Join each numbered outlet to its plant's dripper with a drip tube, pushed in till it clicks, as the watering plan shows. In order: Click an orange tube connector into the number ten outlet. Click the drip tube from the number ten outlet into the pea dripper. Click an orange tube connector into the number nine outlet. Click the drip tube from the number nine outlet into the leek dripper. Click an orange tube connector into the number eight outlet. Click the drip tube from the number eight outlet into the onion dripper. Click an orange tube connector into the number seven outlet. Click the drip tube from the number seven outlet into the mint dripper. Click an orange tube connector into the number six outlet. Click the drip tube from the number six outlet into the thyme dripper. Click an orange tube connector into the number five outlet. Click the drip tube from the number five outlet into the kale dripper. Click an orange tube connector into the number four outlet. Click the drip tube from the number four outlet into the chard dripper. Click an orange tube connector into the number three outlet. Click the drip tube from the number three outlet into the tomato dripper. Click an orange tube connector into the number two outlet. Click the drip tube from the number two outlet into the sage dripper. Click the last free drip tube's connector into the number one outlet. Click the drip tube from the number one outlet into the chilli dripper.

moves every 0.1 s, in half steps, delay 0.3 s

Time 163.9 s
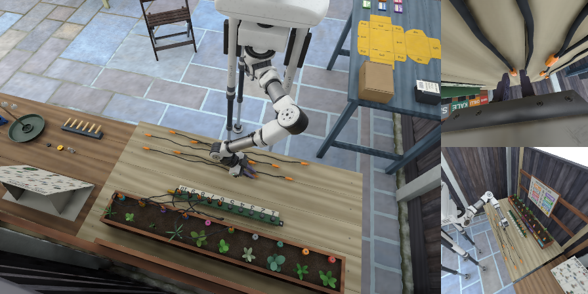C560 R532781374574564479528500596022e559687388

hold
hold
hold
hold
hold
hold
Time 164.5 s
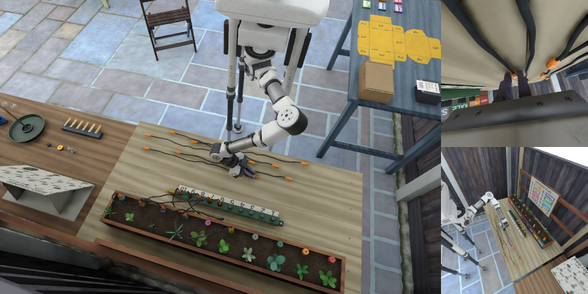C560 R532782374574564479528500596013e559688387

hold
R500490500498496507500
R498480501492490513500
R498472501490484520500
R496468501488482524500
R496466501488480524500
R497464500488480524500
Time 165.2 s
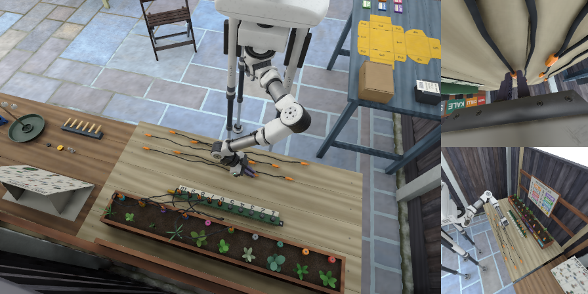C560 R532779375570568480523506597011e562686389

R496466498486480525500
R493468498486480525500
R490472493487478527500e539484526
R485476486486478528500e536486526
R481482481486478528500
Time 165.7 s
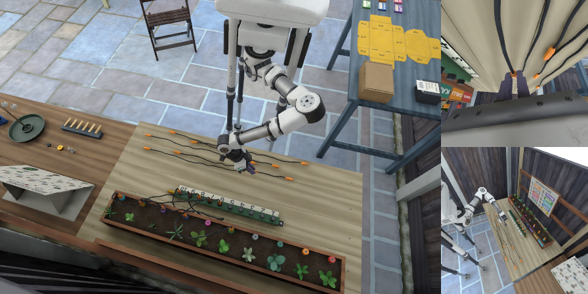C560 R531770374556581482502521598011e575679395

R479484478486478528500
R478486477486478528500
R477486475486478528500
R477484475486478528500
R477486475484478529500
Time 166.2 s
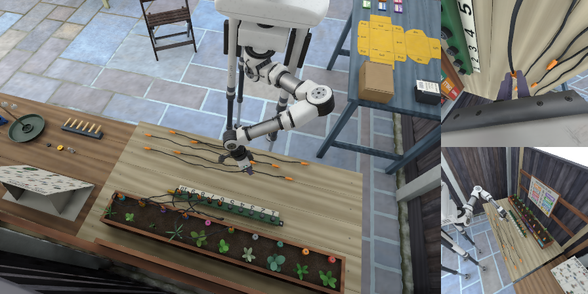C560 R526764370538591480475531592011e584677401

R477486475484478529500
R477486475486478528500e522512513
R475488473486478528500e518514511
R475490473486478528500e517520510
R474488472484478529500
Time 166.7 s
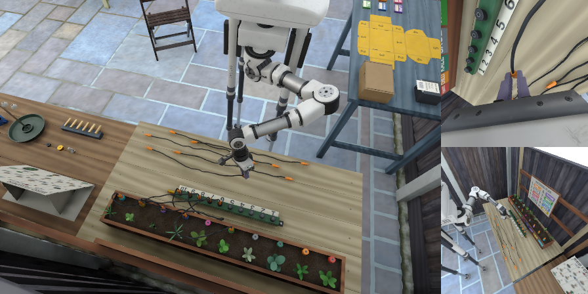C560 R520760363518595473448532579011e592681406

R474488472484478529500
R477490472486478528500
R476492471486480528500
R476496468486480528500
R477502462485478526500e504536499
